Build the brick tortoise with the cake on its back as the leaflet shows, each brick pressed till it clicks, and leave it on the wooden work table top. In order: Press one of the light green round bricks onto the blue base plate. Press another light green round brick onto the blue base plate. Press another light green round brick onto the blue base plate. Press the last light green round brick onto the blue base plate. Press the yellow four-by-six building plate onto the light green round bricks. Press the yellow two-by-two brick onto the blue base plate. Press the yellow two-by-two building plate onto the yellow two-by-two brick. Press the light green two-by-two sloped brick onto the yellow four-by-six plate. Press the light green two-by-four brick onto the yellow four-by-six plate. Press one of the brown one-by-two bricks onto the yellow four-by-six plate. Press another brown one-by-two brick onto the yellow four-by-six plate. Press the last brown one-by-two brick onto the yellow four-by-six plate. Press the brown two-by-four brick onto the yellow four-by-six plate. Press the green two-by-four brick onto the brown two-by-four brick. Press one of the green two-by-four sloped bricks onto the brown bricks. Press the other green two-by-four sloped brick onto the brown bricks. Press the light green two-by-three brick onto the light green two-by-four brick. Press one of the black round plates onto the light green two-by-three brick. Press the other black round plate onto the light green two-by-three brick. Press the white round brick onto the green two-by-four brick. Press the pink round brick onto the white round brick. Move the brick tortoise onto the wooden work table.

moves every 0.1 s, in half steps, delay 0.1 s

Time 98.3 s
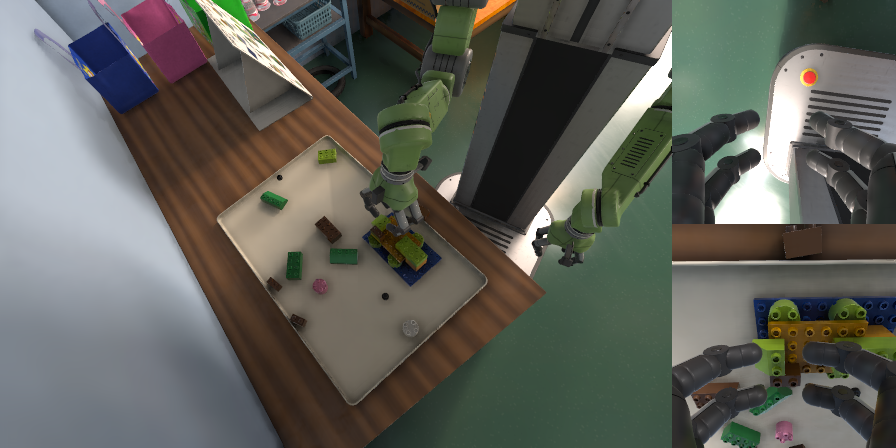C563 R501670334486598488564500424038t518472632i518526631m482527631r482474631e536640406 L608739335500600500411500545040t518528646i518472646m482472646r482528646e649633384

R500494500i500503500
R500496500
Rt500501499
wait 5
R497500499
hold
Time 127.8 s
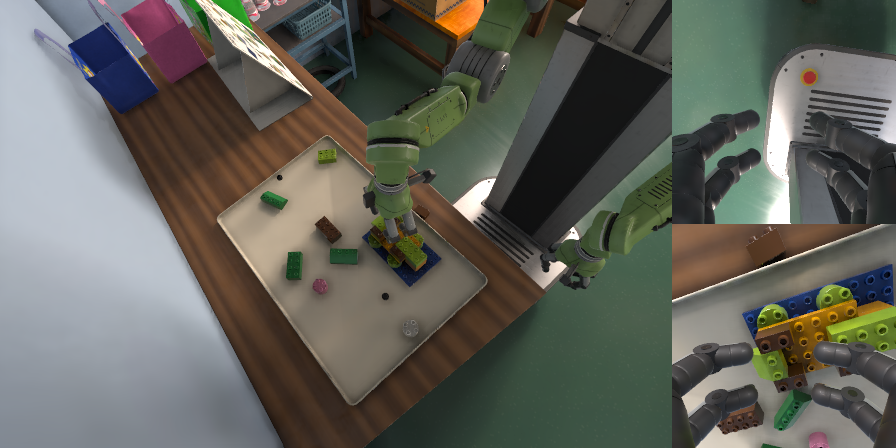C563 R500671333494600497538499408042t519471631i518529631m482529631r482471631e548632393 L610739321500600500428500570040t518528646i518472646m482472646r482528646e663633356

hold
hold
hold
hold
hold
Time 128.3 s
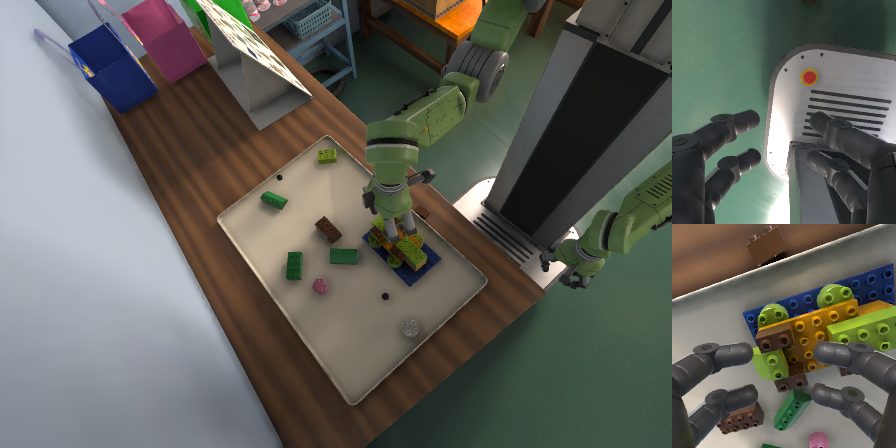C563 R500671333494600497538499408042t519471631i518529631m482529631r482471631e548632393 L610739321500600500428500570040t518528646i518472646m482472646r482528646e663633356

R515500509502492499500
R533500519502484499500
R555498533503472498500
R570502544505464496500
R577520551503460495500
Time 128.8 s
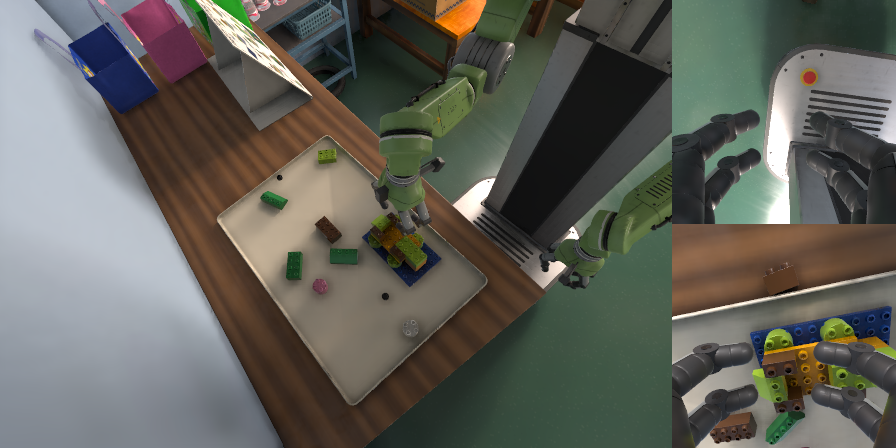C563 R511671339496600498555500416042t519471631i518529631m482529631r482471631e554631401 L610739321500600500428500570040t518528646i518472646m482472646r482528646e663633356

R574538554505460493500
R557540546503468495500
R538532531502478496500
R518518516502488496500
R507506505
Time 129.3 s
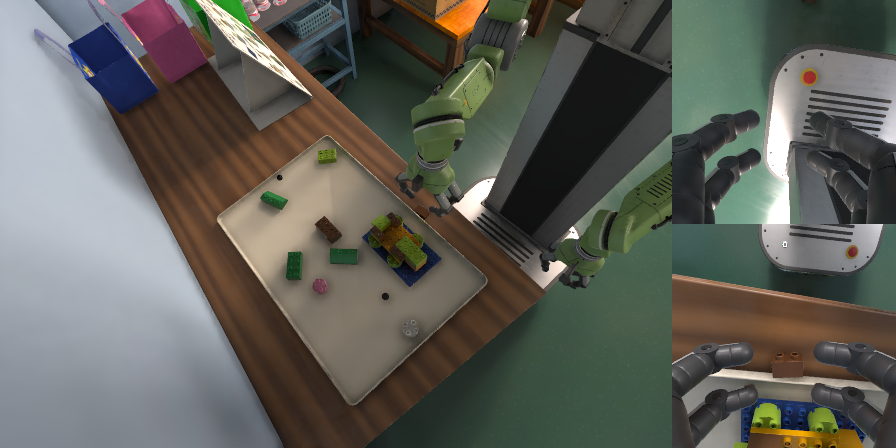C563 R524679349500600500574500433042t519471631i518529631m482529631r482471631e562633414 L610739321500600500428500569040t518528646i518472646m482472646r482528646e663633356

hold
R500500500500500500500
hold
R500504500
R500520497
R501538494
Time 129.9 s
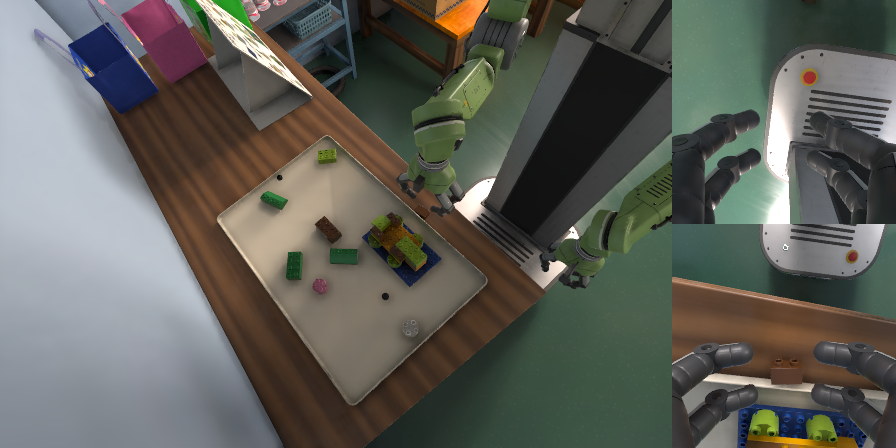C563 R524680349500600500574500433042t519471631i518529631m482529631r482471631e562633414 L610739321500600500428500570040t518528646i518472646m482472646r482528646e663633356

R499544496
R500538497
R500526500500500503500
R500516500t500503500i500497500m500497500r500503500
R500506500t500509500i500492500m500492500r500509500
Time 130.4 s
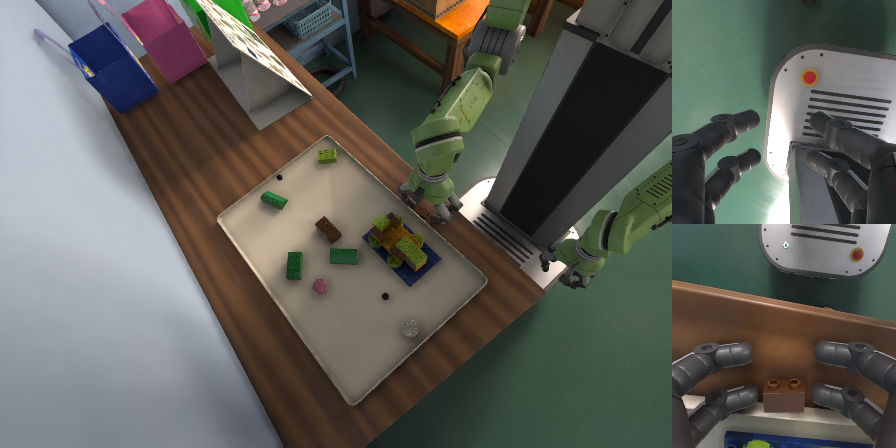C563 R524689349499600500574501433042t519471631i518529630m482528630r482471631e562637414 L610739321500600500428500570040t518528646i518472646m482472646r482528646e663633356

Rt500512500i500488500m500488500r500512500
Ri500488500m500488500r500512500
Rt500507500i500495500m500499500r500501500
Rt500501500i500498500m500499499r500502499
Rt500494499i500499499m500495497r500505497
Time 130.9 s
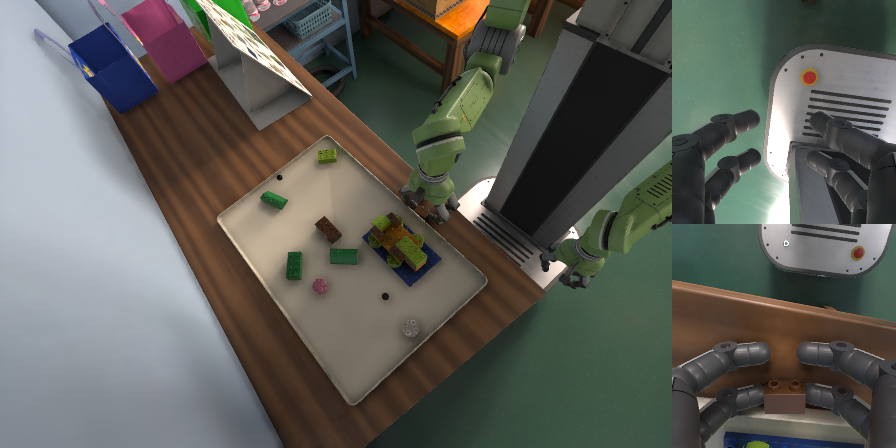C563 R524689349499600500574501433017t519484631i518517630m482522631r482478631e562637414 L610739321500600500428500570040t518528646i518472646m482472646r482528646e663633356

Rt500495498i500495497m500491496r500509496
hold
Rm500492497
hold
hold
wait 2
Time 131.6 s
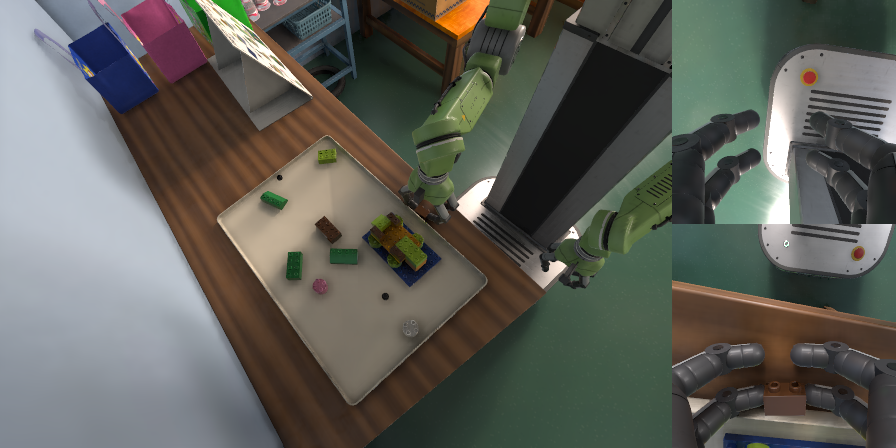C563 R524689349499600500574501433017t519479629i518513628m482522630r482479631e562637414 L610739321500600500428500570040t518528646i518472646m482472646r482528646e663633356

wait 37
R500492500
R500484500
R500470500
R500458500
R500444500
R497436500500498500500
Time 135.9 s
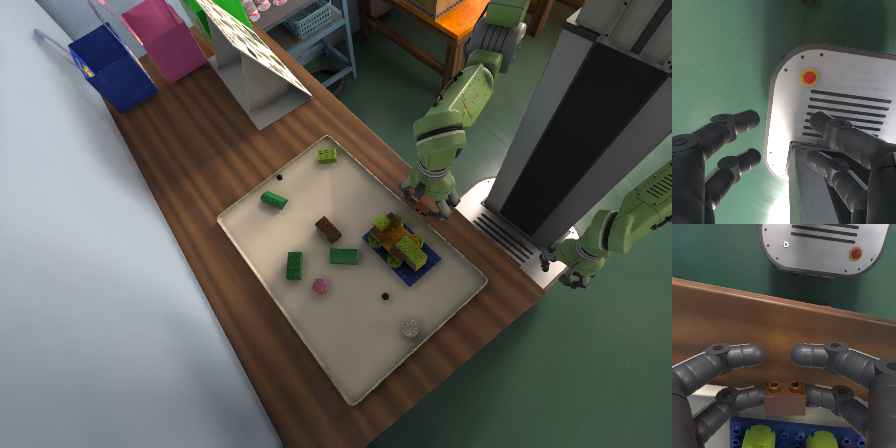C563 R524680349499600500574501433017t519479629i518512628m482522630r482479631e562634414 L610739321500600500428500570040t518528646i518472646m482472646r482528646e663633356

R483444495502486499500
R467458488502470499500
R444478481502448499500
R423492480500430500500
R410500487500422500500e467474455 Le500500500
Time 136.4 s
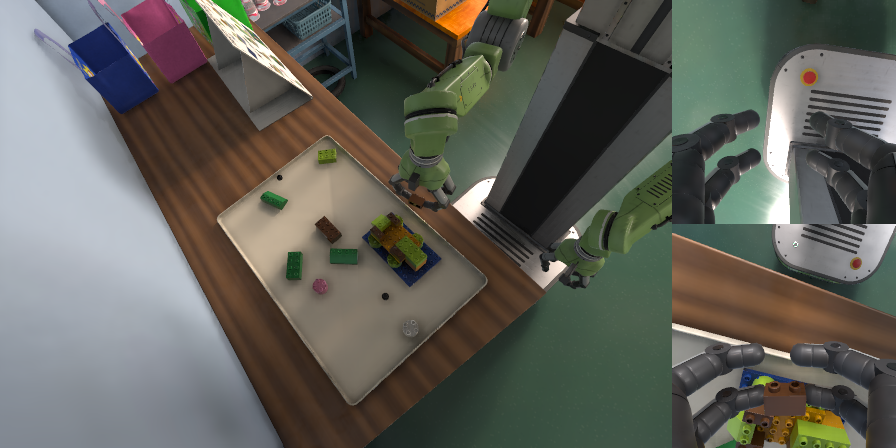C563 R515671346500600500590500456017t519479629i518512628m482522630r482479631e557627405 L610739321500600500428500569040t518528646i518472646m482472646r482528646e663633356

R406500498500422500500
R403500510498422501500
R401498520498420501500
R401498533500420503500
R400502544500422503500e455492482
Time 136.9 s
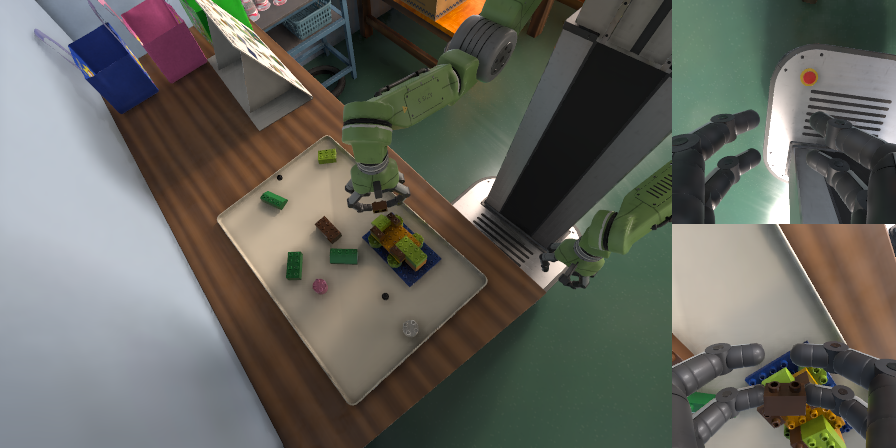C563 R490671347501600500596499526017t519479629i518512628m482522630r482479631e546621396 L610739321500600500428500570040t518528646i518472646m482472646r482528646e663633356

R402512557500422503500e456498489
R410522564500426503500
R430526556500442503500i500501500
R452526543501460504500
R477516523508478514500
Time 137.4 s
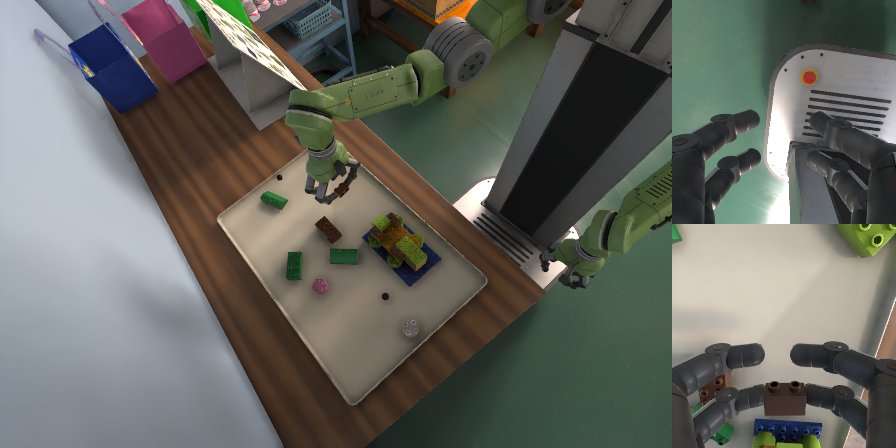C563 R467676362501600500561499579018t519479629i518513628m482522630r482479631e536620394 L609739321500600500428500569040t518528646i518472646m482472646r482528646e663633356

R496506508518492526500
R504502499528500539500
R504502499535500547500
R503502498538500551500
R505506496539500553500
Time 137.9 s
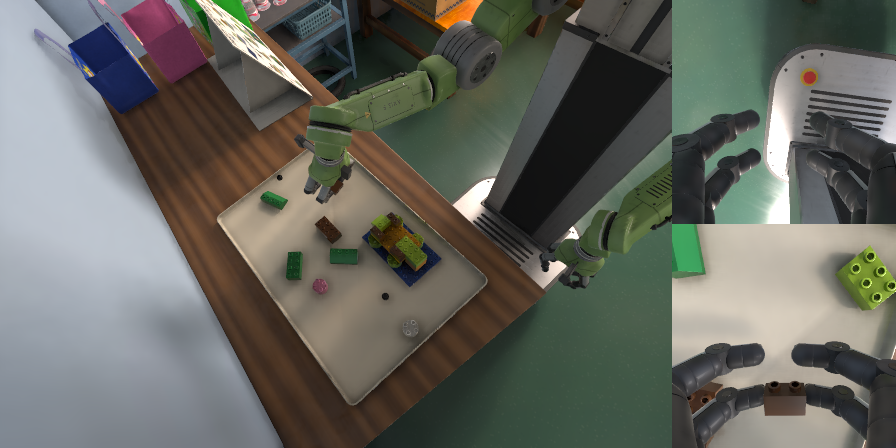C563 R466677364472594521559499581018t519479629i518513628m482522630r482479631e546625396 L610739321500600500428500570040t518528646i518472646m482472646r482528646e663633356

R505508496538500554500
R506510495538500554500
R506512495536500548500
R505514496530500540500
R504514499521500529500
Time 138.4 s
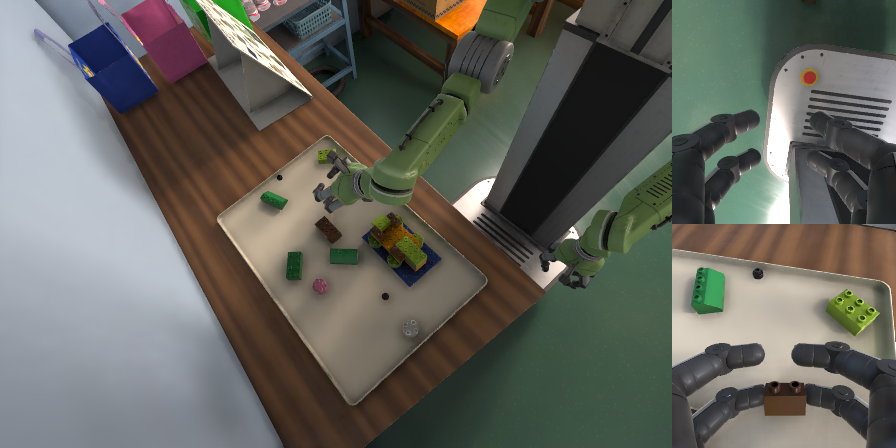C563 R466678363435560547559500581018t519479629i518513628m482522630r482479631e551631395 L610739321500600500428500570040t518528646i518472646m482472646r482528646e663633356

R503514498513500520500
R502512499
R501512502
R503508500
R508506497
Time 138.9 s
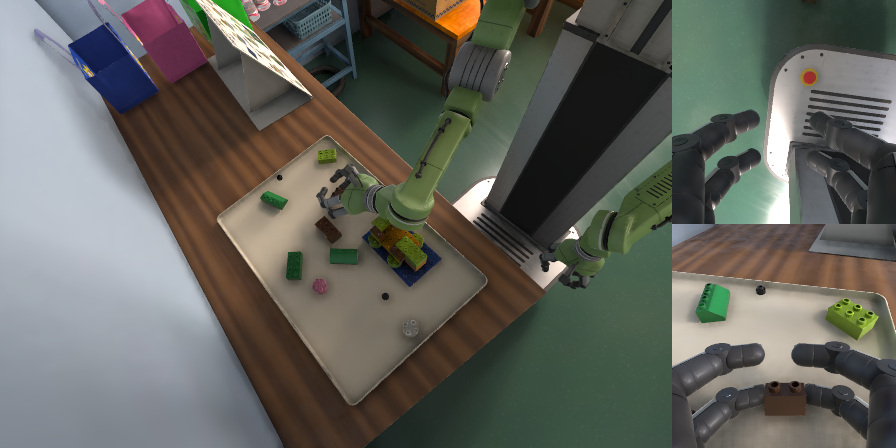C563 R467681363429547552559501581018t519479629i518513628m482522630r482479631e550633394 L610739321500600500428500570040t518528646i518472646m482472646r482528646e663633356

R509506495
R508506494
R505504496502500499500
hold
hold
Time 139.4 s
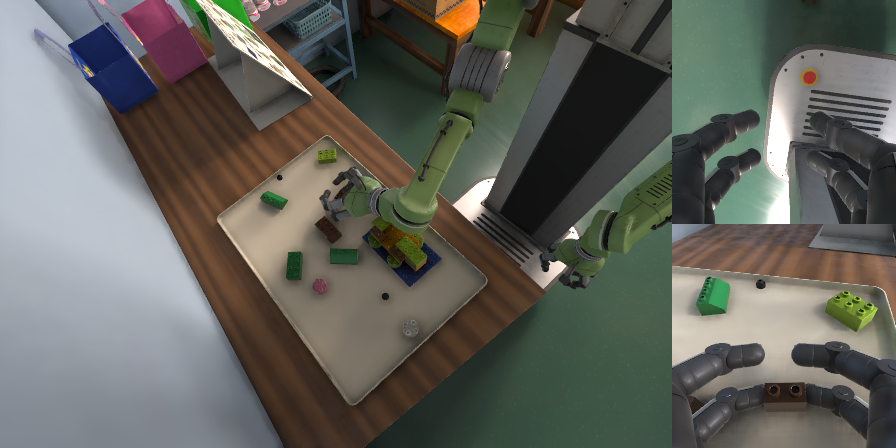C563 R468682362429547552559500581018t519479629i518513628m482522630r482479631e550633393 L610739321500600500428500570040t518528646i518472646m482472646r482528646e663633356

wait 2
Rr500507497
Rt500497501i500506502m500498499r500502499
Rt500493502i500512503m500504500r500495500
Rt500492502i500515503m500507500r500492500
Rm500508500r500492500
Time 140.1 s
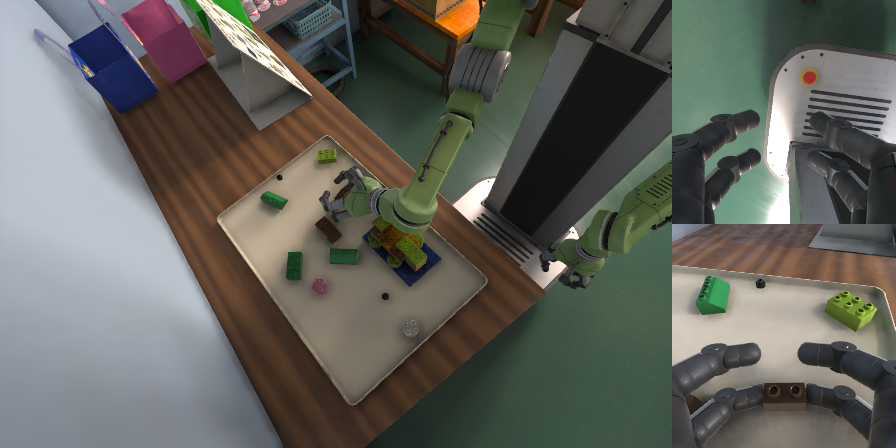C563 R468682362429547552559500581033t519474631i518523630m482524630r482475631e550633393 L610739321500600500428500570040t518528646i518472646m482472646r482528646e663633356

Rm500505500
Ri500503500r500498500
hold
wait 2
R501494502
R501484502
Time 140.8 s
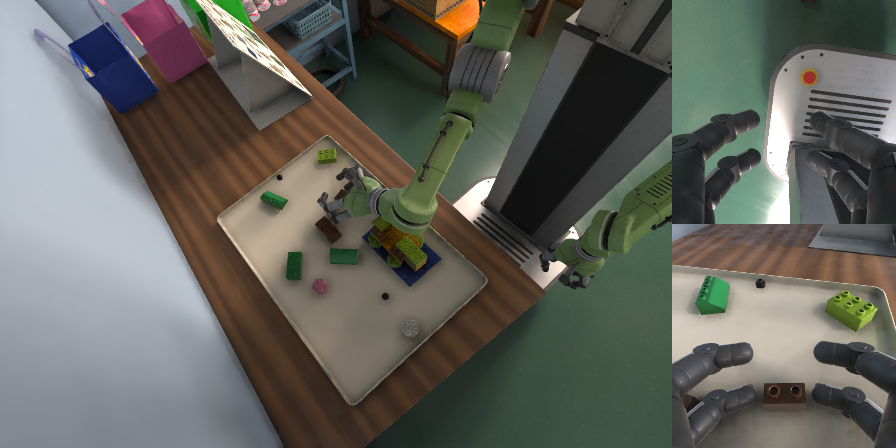C563 R468682362429547552559500581043t519471631i518529631m482529630r482470631e550633393 L610739321500600500428500570040t518528646i518472646m482472646r482528646e663633356

R498474501496500495500
R497466502489500486500
R495464504478500472500
R495468507467500455500
R494476505458500441500
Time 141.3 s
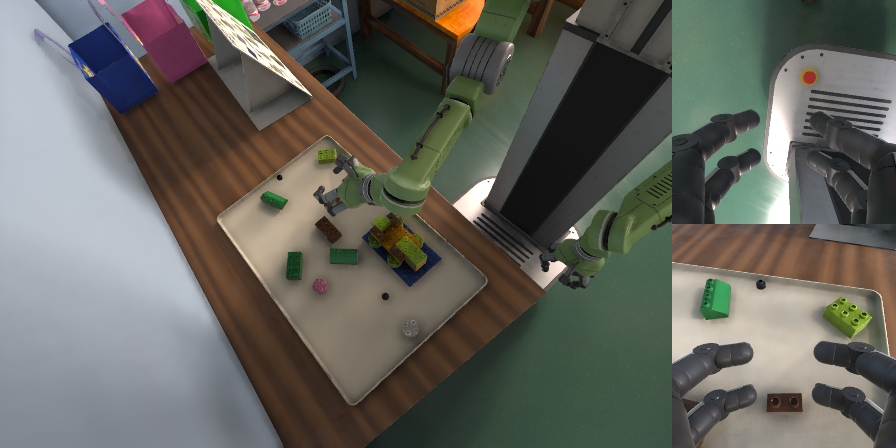C563 R468674362440568543559500581043t519471631i518529631m482529630r482470631e551629397 L610739321500600500428500570040t518528646i518472646m482472646r482528646e663633356

R494484505452500433500
R492494503451500435500
R494500502454500439500
R497502500461500447500
R498502501472500461500
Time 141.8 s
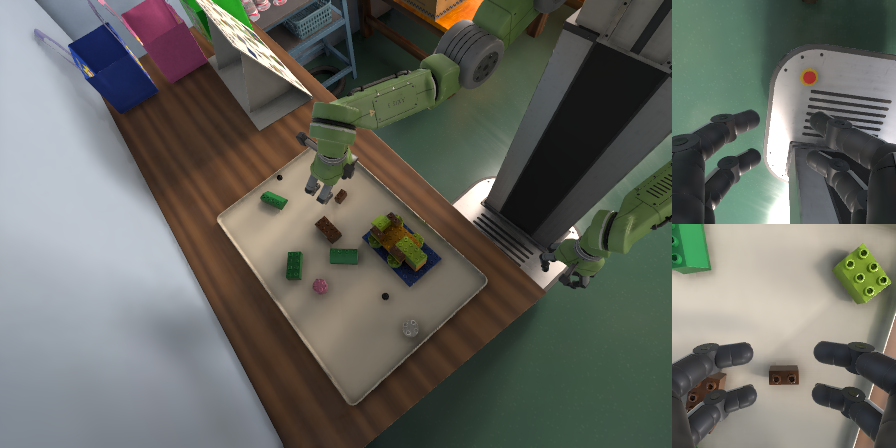C563 R468674362492600506559500581043t519471631i518529631m482529630r482470631e541622395 L610739321500600500428500569040t518528646i518472646m482472646r482528646e663633356

R501502502481500477500
R501500502491500489500
hold
hold
hold
hold
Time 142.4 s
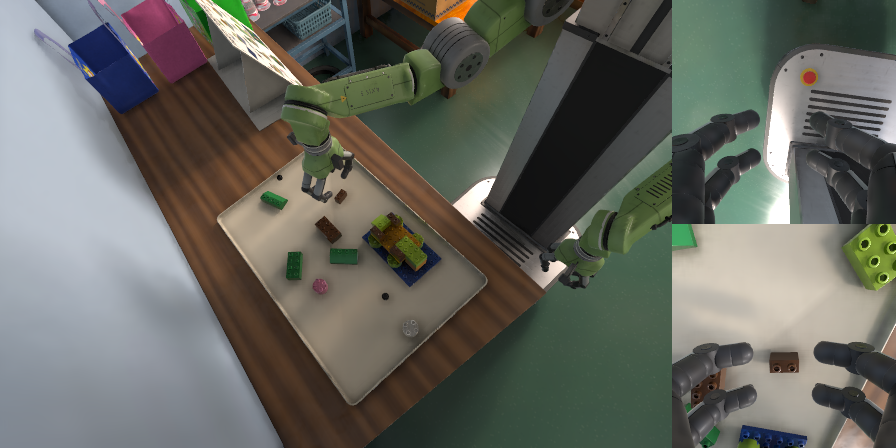C563 R468674362500600500558500581043t519471631i518529631m482529630r482470631e537621394 L610739321500600500428500570040t518528646i518472646m482472646r482528646e663633356

R515504490500502500500t500506499i500495500m500496500r500505500
R531506478m500495500
R539504475i500495500r500505500e522500503
R535502477t500499499i500499499m500499499r500501499e520498502
R522502485t500501499i500496498m500496498r500504498e511500501
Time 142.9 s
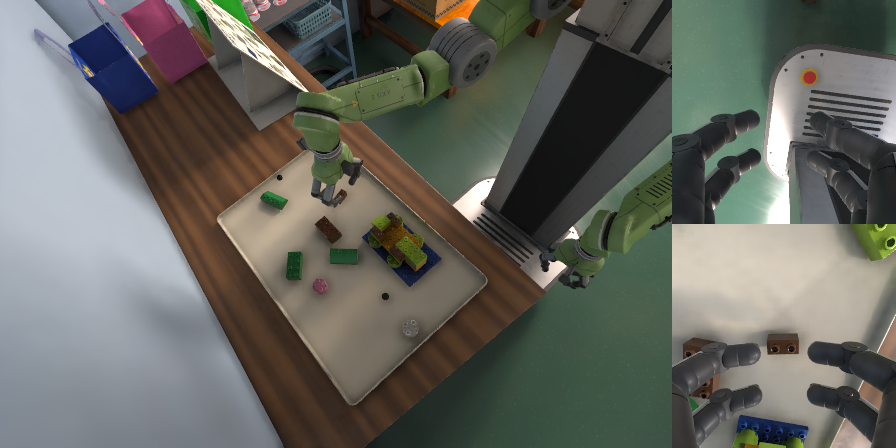C563 R475675357500600500559500581032t519476630i518525631m482525630r482475631e541621395 L610739321500600500428500570040t518528646i518472646m482472646r482528646e663633356

Rt500498500i500499500m500500501r500501500e503502500
Rt499500500i500496499m500497499r500504499
R500500500t500501501i500501501m500500501r500500501
R502502499t500502500i500498500m500498500r500502500
R502516499t500501501i500502501m500500501r500499501
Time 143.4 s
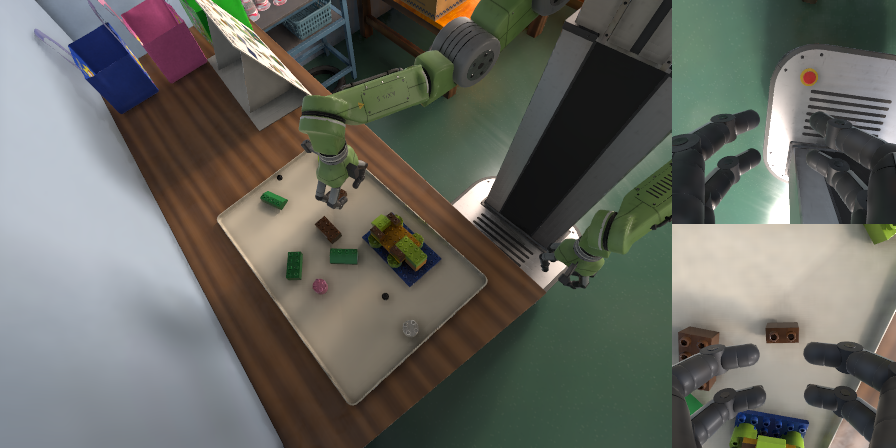C563 R476676356500600500559500581030t519477630i518522630m482523630r482478630e542621395 L610739321500600500428500570040t518528646i518472646m482472646r482528646e663633356

R502532499499500498500
R500538500
R500532500
R500522500
R500512500t500503500i500497500m500497500r500503500
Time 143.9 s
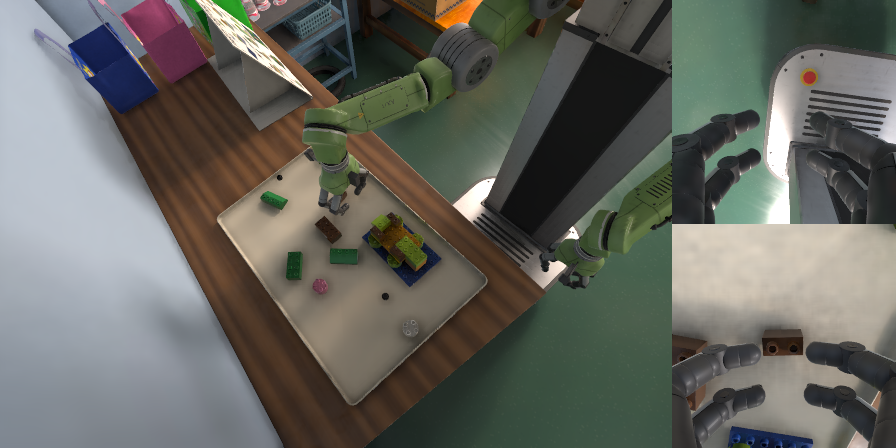C563 R476684356501600500559500581031t518476631i518524631m482523630r482477630e542624395 L610739321500600500428500570040t518528646i518472646m482472646r482528646e663633356

Rt500505500i500495500m500495500r500505500
Rt500505500
R501500502t500499500i500499500m500495500r500505500
Ri500500499m500495500r500505500
Rm500495500r500505500
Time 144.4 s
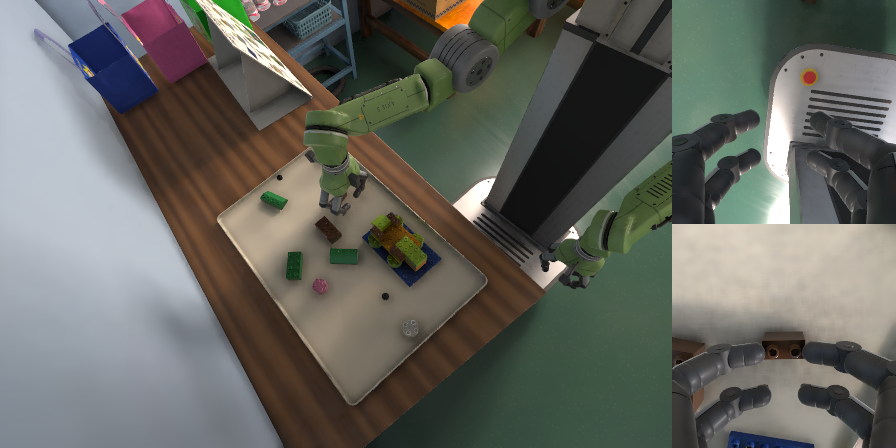C563 R476684356500600500559500581027t518478631i518521631m482517630r482483630e542625395 L610739321500600500428500570040t518528646i518472646m482472646r482528646e663633356

Ri500501500m500495500r500505500
Rm500495500r500505500
Rt500503499i500498500m500499499r500501499
Rt500505498i500494498m500497497r500503497
R500498500
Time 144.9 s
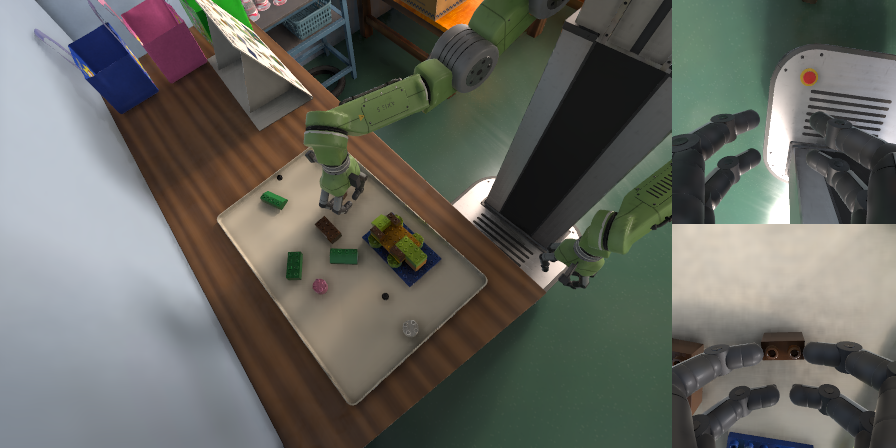C563 R476684356501600500559500581026t518479630i518521630m482512629r482488629e542625395 L610739321500600500428500570040t518528646i518472646m482472646r482528646e663633356

R500492500t500505499i500493498m500496499r500504499
R500484500
R500470500t500506498i500492497m500497499r500503499
R503456498500498500500t500507497i500490496m500496498r500504498
R514442486500486500500t500508496i500489495m500495498r500504498
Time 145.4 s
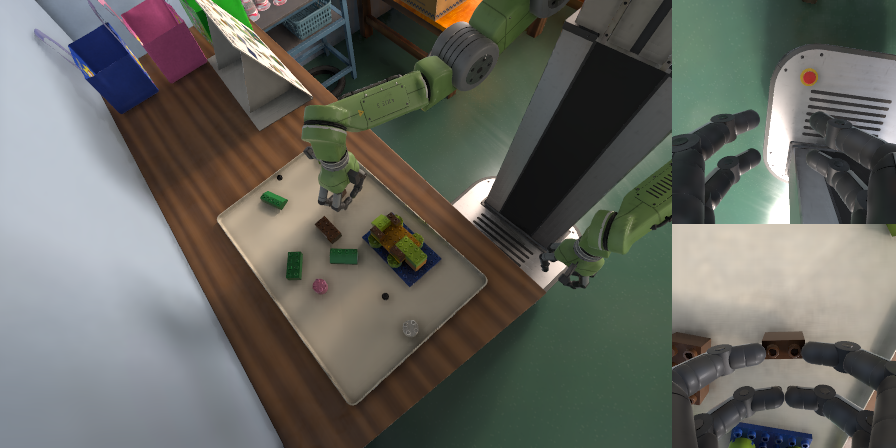C563 R476678356500600499559500581025t518480631i518521631m482507628r482493628e542623395 L610739321500600500428500570040t518528646i518472646m482472646r482528646e663633356

R528436470500472500500e503480495
R547448450500452500500t500509496i500487495m500495499r500505499e508492491
R564466436502434499500e513500490
R575482433502426499500e517502492
R579494435500426500500
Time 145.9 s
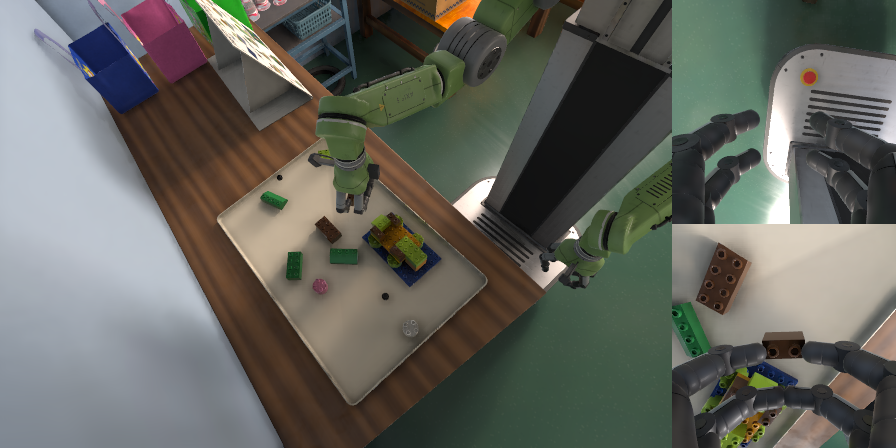C563 R489667343500600500516500599025t518480632i518521631m482506628r482494628e545620393 L610739321500600500428500569040t518528646i518472646m482472646r482528646e663633356

R584500441499426498500t500510495i500486494m500495497r500505497e520502499
R584500448499426498500e518504501
R586500454499426498500e518502503
R586500460499430498500e518500503
R569500471499444498500e514500504
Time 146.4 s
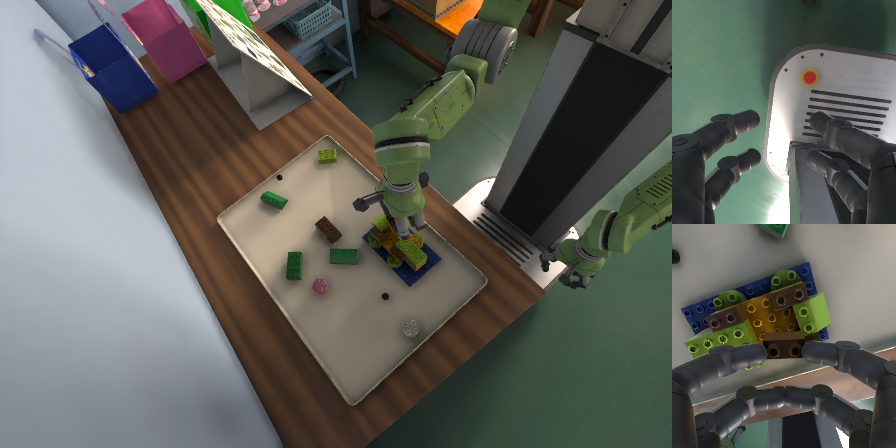C563 R513667329499600500447500585025t518481632i518521632m482506628r482494628e550621394 L610739321500600500428500570040t518528646i518472646m482472646r482528646e663633356

R548504483499460498500e508502504
R525514493499478498500e505508503 Le500498500
R509526498
R500530500
R498528501
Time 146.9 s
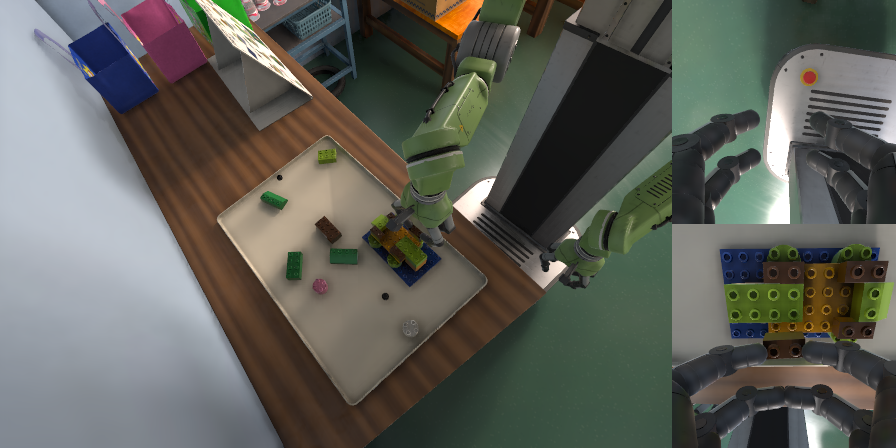C563 R518671327500600500436500577025t518481632i518521632m482506628r482494628e552623395 L610739321500600500428500570040t518528646i518472646m482472646r482528646e663633356

hold
R500504500
hold
hold
R496500498501504504500
R495502494501506507500
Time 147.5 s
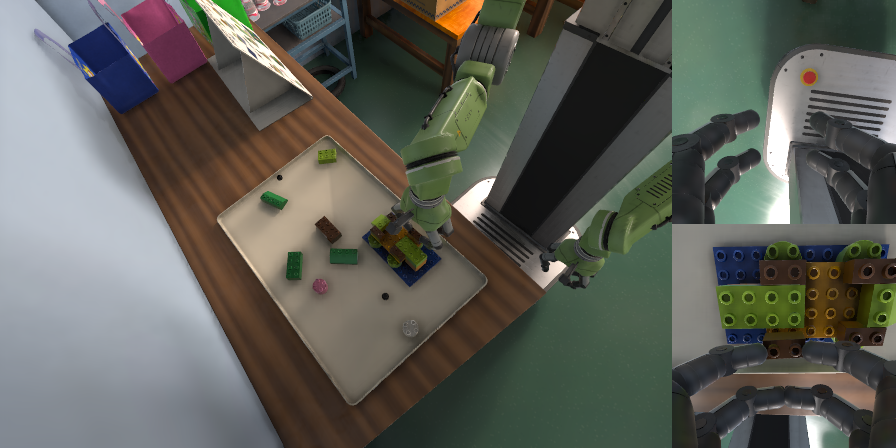C563 R518673327499600500437499577025t518481632i518521632m482506628r482494628e552624395 L610739321500600500428500569040t518528646i518472646m482472646r482528646e663633356

R496504495499504506500
R499508498
R498508501
Rt501509495i499486492
R497502500
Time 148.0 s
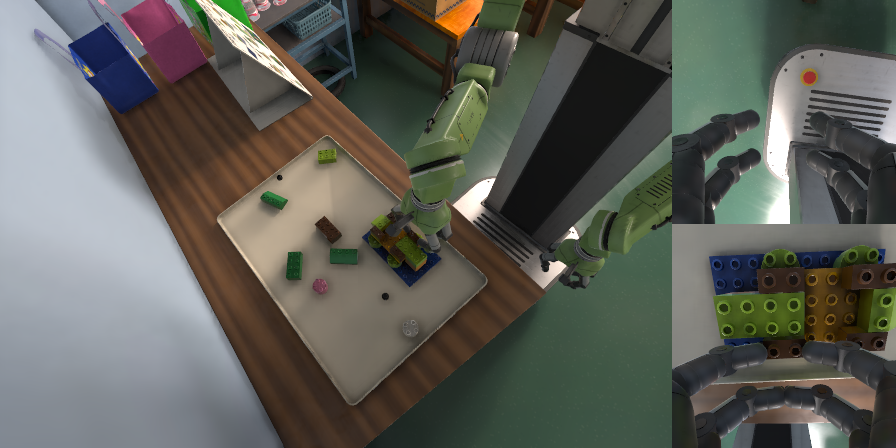C563 R517675326497600500438498579025t518481632i518521632m482506628r482494628e552625395 L610739321500600500428500570040t518528646i518472646m482472646r482528646e663633356

R499502498
R502502499
R502504503
R500508503
R500512503
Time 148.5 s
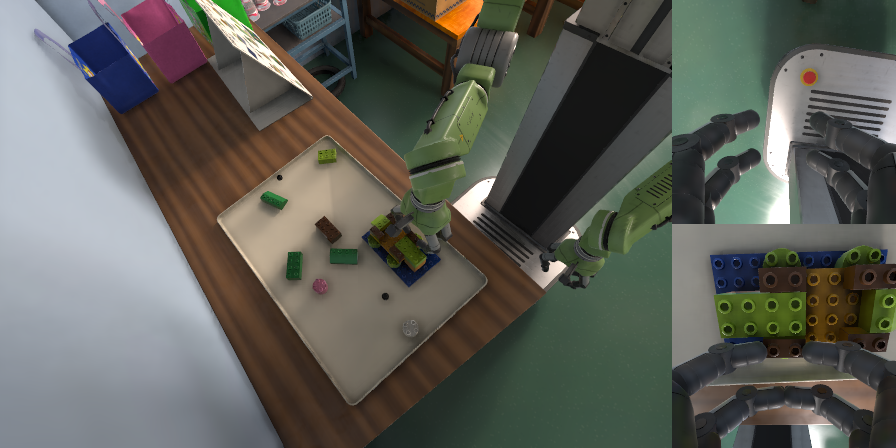C563 R517675326496600499438498578025t519480632i518521631m482506628r482494628e552626395 L610739321500600500428500570040t518528646i518472646m482472646r482528646e663633356

R500516503
R500518503
R501516504
hold
hold
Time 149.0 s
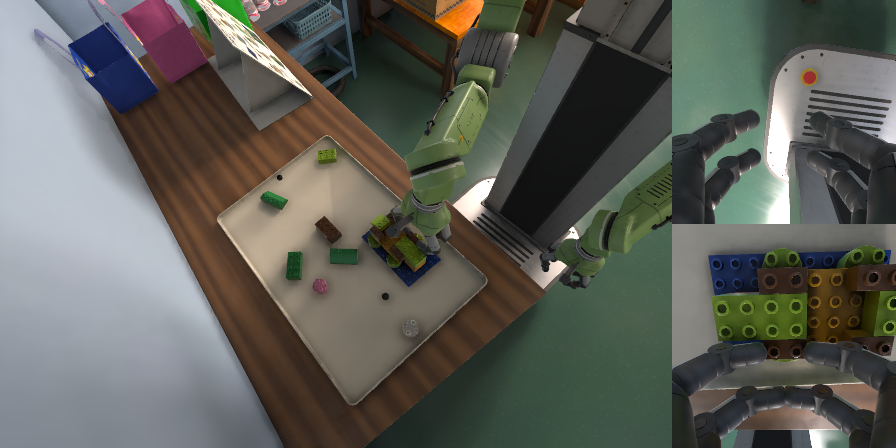C563 R517676326496600499438498578025t519481630i518522630m482506628r482494628e552626395 L610739321500600500428500569040t518528646i518472646m482472646r482528646e663633356

R500506503t500504499i500492498m500497499r500503499
R500498503t500500501i500499500m500499500r500501500
R501494502t500499500i500501500m500501500r500499500
R500488500t500498500i500502500m500502500r500498500
R500478500t500497499i500503499m500503499r500497499
R497472500500504500500t500499500i500502500m500506501r500494501
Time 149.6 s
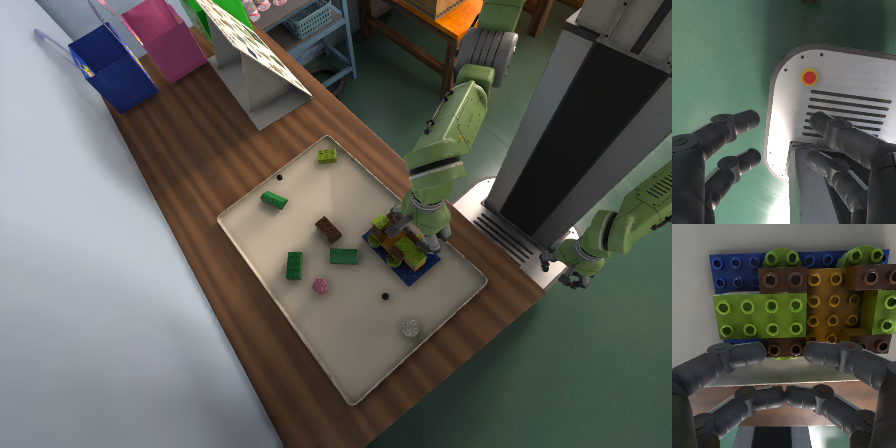C563 R517674326496600500438498579028t519479631i518523631m482508629r482492629e552625395 L610739321500600500428500570040t518528646i518472646m482472646r482528646e663633356

R484478500500516500500t500499500i500503500m500512501r500489501
R463490499500532500500t500501501i500501501m500511502r500489502
R435498498499556498500t500501500i500499500
R412500498498574497500i500497500
R401500504498584497500i500496500
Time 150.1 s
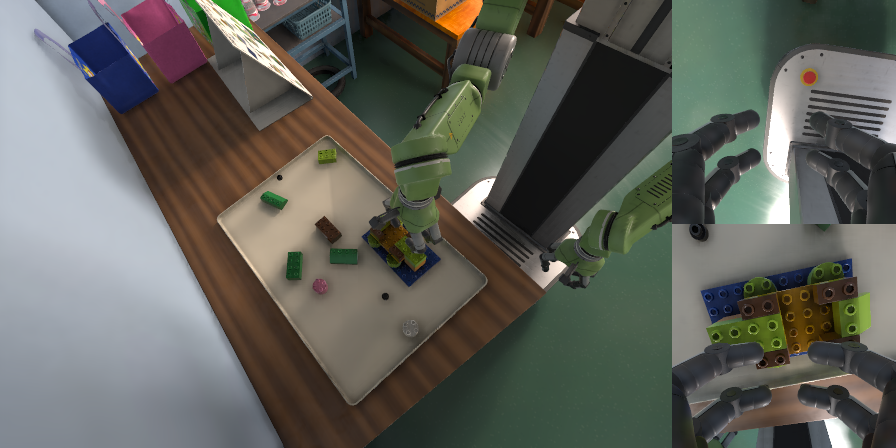C563 R504671326498600500472500596029t519479631i518524631m482520630r482480630e547624389 L610739321500600500428500570040t518528646i518472646m482472646r482528646e663633356

R399500511499586498500
R398498520500586500500i500498500
R397498525498586501500
R395504532498586501500
R401510536500582500500
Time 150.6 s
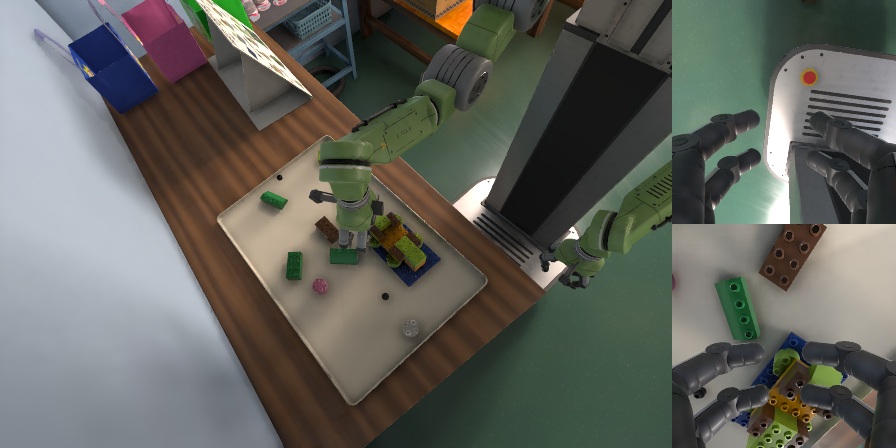C563 R480671330500600500541500591026t519479630i518521631m482520630r482480630e533625382 L610739321500600500428500570040t518528646i518472646m482472646r482528646e663633356

R421516532500566500500
R444520526500546500500
R471514515500524503500
R491504505500508503500
hold
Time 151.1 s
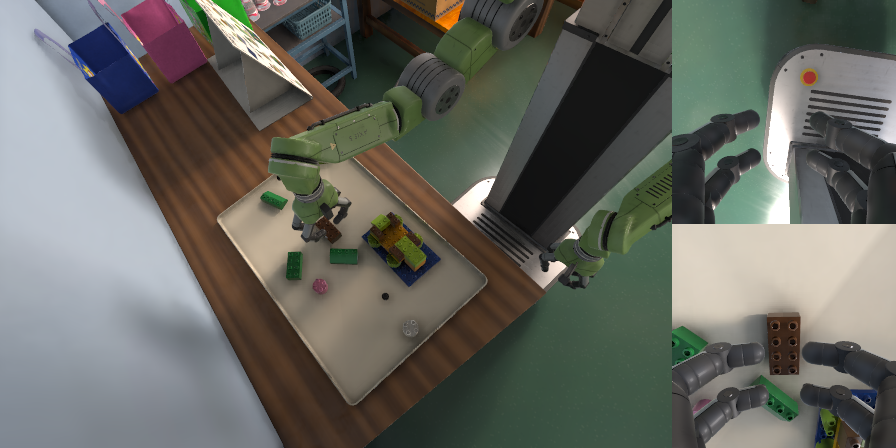C563 R464675336500600500576500564026t519479630i518521631m482520630r482480630e525626381 L609739321500600500428500569040t518528646i518472646m482472646r482528646e663633356

hold
R503500500
hold
R503500500
hold
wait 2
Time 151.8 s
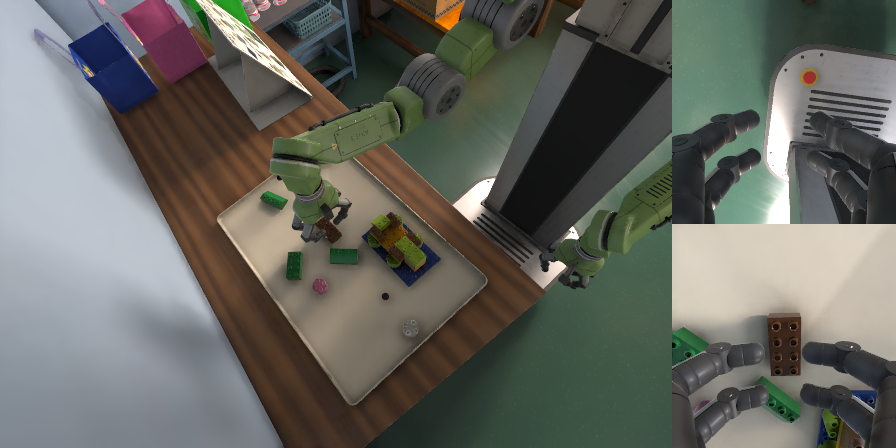C563 R465675336500600500576500565026t519479630i518521631m482520630r482480630e525626381 L610739321500600500428500570040t518528646i518472646m482472646r482528646e663633356

R502516503
R504534505
R504538505
R501530502
R500520500
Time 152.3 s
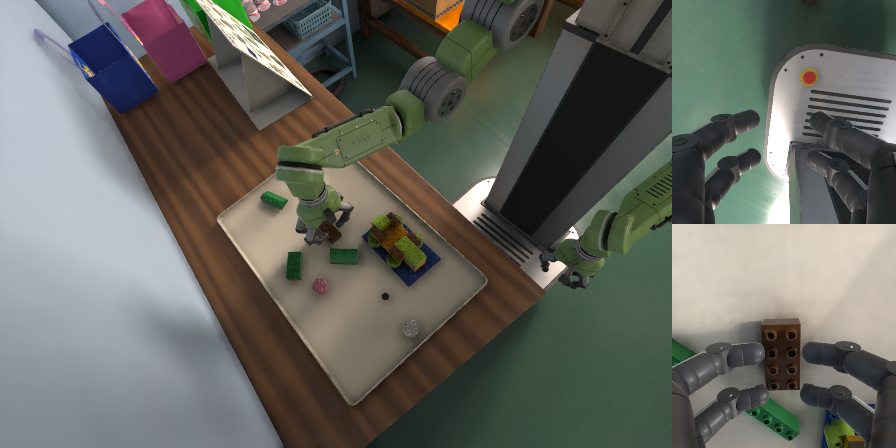C563 R465682336500600500576500565026t519479630i518521631m482520630r482480630e526629381 L610739321500600500428500569040t518528646i518472646m482472646r482528646e663633356

R502512499t500503500i500497500m500497500r500503500
Rt500505500i500495500m500495500r500505500
R501502502500498500500m500499500
Rt500501500i500501500r500499500
R501504502t500501499i500495498m500496498r500504498
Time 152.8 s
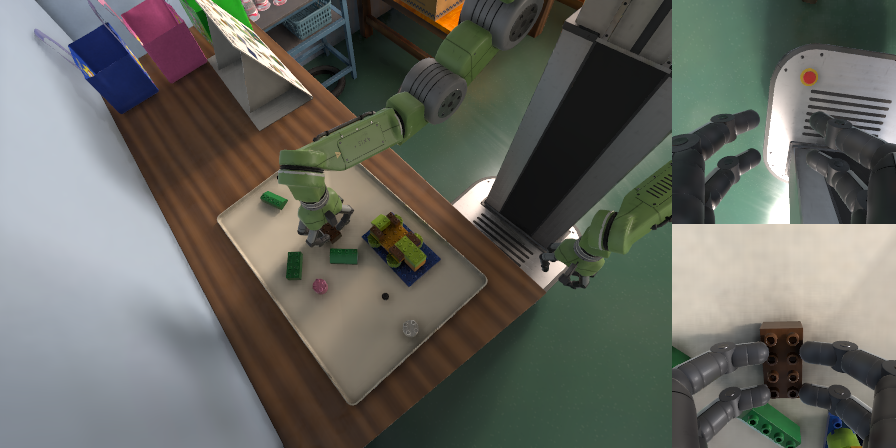C563 R465683336500600500576500565022t519482631i518520632m482520631r482481631e526630381 L610739321500600500428500570040t518528646i518472646m482472646r482528646e663633356

Rt500502498i500493496m500494497r500506497
R501502502
R501494502r500505498
R501486502i500492496m500495498r500506498
R501470502t500503498i500491496r500507497
